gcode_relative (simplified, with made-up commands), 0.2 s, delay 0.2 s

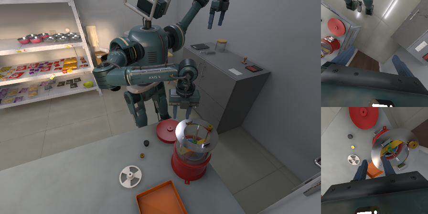R 521 -271 338, 0 0 -100, 74 68 0, 41. L 317 269 567, 0 0 -100, 0 100 0, 110. Base. Camera 763 -653 775, -52 54 -66, 72 70 1

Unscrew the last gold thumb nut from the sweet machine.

T1 G91 G1 X33.2 Y30.7 Z-5.1 A0.0 B-0.3 C-13.4 S41.2
